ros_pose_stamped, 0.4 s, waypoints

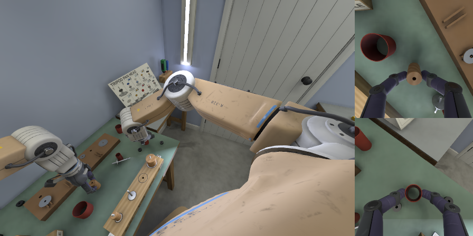R 525 -148 57, 46 -19 -87, -38 -92 0, 27, tips 0 -23 146, 0 21 146. L 443 136 55, 0 0 -100, 100 -5 0, 23, tips 0 21 146, 0 -19 146. Base. Camera 86 -49 614, 58 -44 -69, -60 -80 0
right_pose: {position: {x: 0.5253, y: -0.1476, z: 0.0572}, orientation: {x: 0.948, y: -0.188, z: 0.254, w: 0.048}}
right_gripper: {position: 0.0266}
right_thumb: {thumb_x: 0.0000, thumb_y: -0.0226, thumb_z: 0.1457}
right_index: {index_x: 0.0000, index_y: 0.0206, index_z: 0.1457}
left_pose: {position: {x: 0.4428, y: 0.1357, z: 0.0551}, orientation: {x: -0.723, y: -0.691, z: -0.001, w: 0.002}}
left_gripper: {position: 0.0232}
left_thumb: {thumb_x: 0.0000, thumb_y: 0.0209, thumb_z: 0.1461}
left_index: {index_x: 0.0000, index_y: -0.0189, index_z: 0.1465}
base: {forward: 0.0000, left: 0.0000, turn_left: 0.000}

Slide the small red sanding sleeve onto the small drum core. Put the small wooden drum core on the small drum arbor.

right_pose: {position: {x: 0.4753, y: -0.1477, z: 0.1172}, orientation: {x: 0.965, y: -0.040, z: 0.260, w: 0.008}}
right_gripper: {position: 0.0119}
right_thumb: {thumb_x: 0.0000, thumb_y: -0.0147, thumb_z: 0.1434}
right_index: {index_x: 0.0000, index_y: 0.0093, index_z: 0.1419}
left_pose: {position: {x: 0.3849, y: 0.0915, z: 0.1151}, orientation: {x: -0.720, y: -0.694, z: -0.001, w: 0.003}}
left_gripper: {position: 0.0082}
left_thumb: {thumb_x: 0.0000, thumb_y: 0.0109, thumb_z: 0.1431}
left_index: {index_x: 0.0000, index_y: -0.0063, index_z: 0.1420}
base: {forward: 0.0002, left: 0.0000, turn_left: -0.001}
